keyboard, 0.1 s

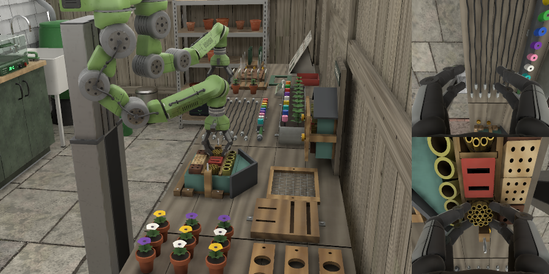R 27 673 1634, 1 100 1, -98 0 18, 32, tips 19 -24 146, 18 24 146, -18 23 146, -18 -24 146. L 56 564 2251, 0 100 0, 98 0 -20, 56, tips 18 36 146, 18 -36 146, -18 -36 146, -18 36 146. Base. Camera 771, -1 35 94, 100 3 0

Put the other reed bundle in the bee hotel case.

R> x14 thumb 1 -4 1 index 0 6 2 middle 0 6 2 ring 0 -7 2
